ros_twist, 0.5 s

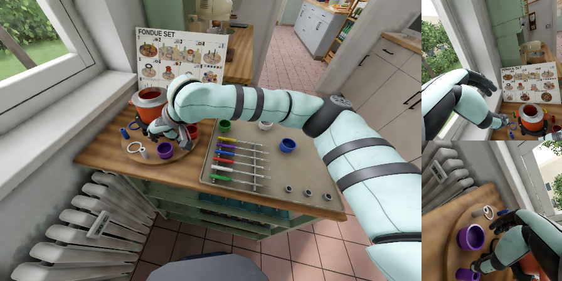R 492 86 90, 22 -7 -97, 26 97 -1, 62, tips 13 2 104, 18 76 105, 3 76 105. L 396 227 486, 36 -42 -83, -92 -33 -23, 45, tips 12 -10 104, 20 -67 105, 6 -68 105. Base. Head -6 36. Camera 199 -7 424, 64 -9 -76, -11 -99 3

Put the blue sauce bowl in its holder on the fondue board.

right_twist: {linear: {x: -0.003, y: -0.218, z: 0.041}, angular: {x: 0.00, y: -0.02, z: -0.64}}
right_gripper: {position: 0.064}
right_thumb: {thumb_x: 0.000, thumb_y: 0.000, thumb_z: 0.000}
right_index: {index_x: 0.000, index_y: 0.002, index_z: 0.000}
right_middle: {middle_x: 0.002, middle_y: 0.003, middle_z: 0.000}
left_twist: {linear: {x: 0.000, y: -0.002, z: 0.000}, angular: {x: 0.00, y: 0.00, z: 0.00}}
left_gripper: {position: 0.045}
left_thumb: {thumb_x: 0.000, thumb_y: 0.000, thumb_z: 0.000}
left_index: {index_x: 0.000, index_y: 0.000, index_z: 0.000}
left_middle: {middle_x: 0.000, middle_y: 0.000, middle_z: 0.000}
cmd_vel: {linear: {x: 0.000, y: 0.000}, angular: {z: 0.000}}
head: {pan: 0.00, tilt: 0.00}
